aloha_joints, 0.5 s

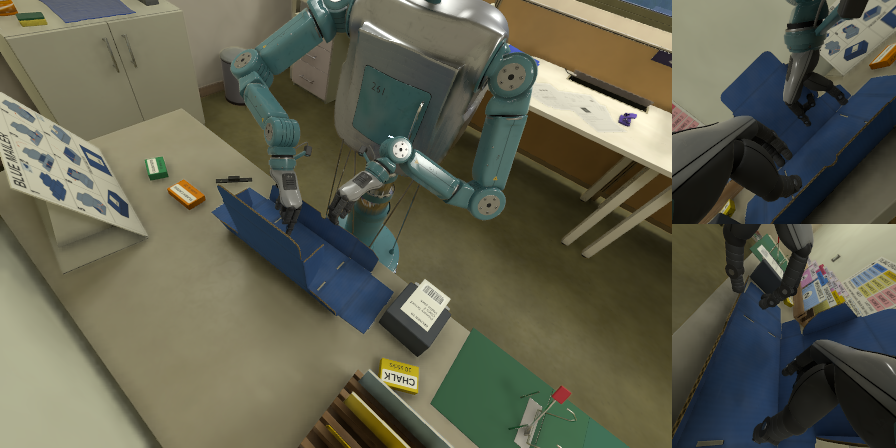R joints 55 32 -71 102 41 -56 5, 493 -62 85, 19 -10 -98, 52 86 1, 53, tips 15 -2 125, 16 89 128, 6 43 73. L joints 21 24 -59 128 -20 -81 55, 407 54 111, 31 -5 -95, -94 14 -31, 24, tips 15 -27 124, 21 -67 125, 4 -67 125. Torso joints 334. Base. Camera 902 276 728, -58 -27 -77, -56 81 15
[0.366, 0.413, -1.029, 2.229, -0.341, -1.419, 0.960, 0.26, 0.015, -0.027, 0.124, 0.021, -0.067, 0.125, 0.004, -0.067, 0.125, 0.966, 0.556, -1.238, 1.773, 0.714, -0.969, 0.084, 0.56, 0.015, -0.002, 0.125, 0.016, 0.089, 0.128, 0.006, 0.043, 0.073, 0.334, 0.000, 0.000, 0.000]

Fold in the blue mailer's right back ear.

[0.366, 0.413, -1.029, 2.228, -0.341, -1.418, 0.960, 0.27, 0.015, -0.027, 0.124, 0.021, -0.067, 0.126, 0.004, -0.068, 0.125, 0.825, 0.840, -1.070, 2.031, 0.673, -0.976, 0.388, 0.48, 0.016, 0.006, 0.121, 0.015, 0.090, 0.125, 0.006, 0.044, 0.074, 0.334, 0.000, 0.000, 0.000]
